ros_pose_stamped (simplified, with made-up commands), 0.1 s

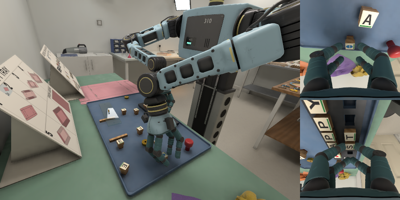R 306 41 49, -1 42 -91, -100 -2 0, 14, tips 19 -15 130, 19 15 131, -19 6 127, -19 -4 127. L 458 257 45, -5 42 -91, -99 -12 0, 31, tips 19 24 131, 19 -23 131, -19 -23 131, -19 23 131. Base. Camera 671 471 374, -49 -75 -44, -85 52 6
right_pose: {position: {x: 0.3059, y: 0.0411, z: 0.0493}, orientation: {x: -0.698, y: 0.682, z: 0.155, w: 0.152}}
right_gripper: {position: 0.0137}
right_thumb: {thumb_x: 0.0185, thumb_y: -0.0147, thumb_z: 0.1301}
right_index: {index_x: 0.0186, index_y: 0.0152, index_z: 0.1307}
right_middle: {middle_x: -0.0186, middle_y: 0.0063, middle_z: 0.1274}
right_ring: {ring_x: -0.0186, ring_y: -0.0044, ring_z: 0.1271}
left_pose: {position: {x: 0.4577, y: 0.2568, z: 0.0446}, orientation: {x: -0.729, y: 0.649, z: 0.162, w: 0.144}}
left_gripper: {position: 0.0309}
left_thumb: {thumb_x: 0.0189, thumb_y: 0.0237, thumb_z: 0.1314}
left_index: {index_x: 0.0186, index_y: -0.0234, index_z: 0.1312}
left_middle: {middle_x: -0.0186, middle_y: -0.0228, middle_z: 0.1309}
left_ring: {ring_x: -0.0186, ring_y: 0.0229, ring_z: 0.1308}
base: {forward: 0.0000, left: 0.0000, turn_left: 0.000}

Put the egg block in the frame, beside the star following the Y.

right_pose: {position: {x: 0.3054, y: 0.0414, z: 0.0492}, orientation: {x: -0.698, y: 0.682, z: 0.154, w: 0.152}}
right_gripper: {position: 0.0000}
right_thumb: {thumb_x: 0.0185, thumb_y: 0.0013, thumb_z: 0.1231}
right_index: {index_x: 0.0186, index_y: -0.0118, index_z: 0.1168}
right_middle: {middle_x: -0.0186, middle_y: -0.0087, middle_z: 0.1184}
right_ring: {ring_x: -0.0186, ring_y: 0.0107, ring_z: 0.1182}
left_pose: {position: {x: 0.4578, y: 0.2567, z: 0.0447}, orientation: {x: -0.729, y: 0.649, z: 0.162, w: 0.144}}
left_thumb: {thumb_x: 0.0185, thumb_y: 0.0241, thumb_z: 0.1313}
left_index: {index_x: 0.0186, index_y: -0.0232, index_z: 0.1311}
left_middle: {middle_x: -0.0186, middle_y: -0.0224, middle_z: 0.1308}
left_ring: {ring_x: -0.0186, ring_y: 0.0228, ring_z: 0.1307}
base: {forward: -0.0001, left: -0.0001, turn_left: 0.000}
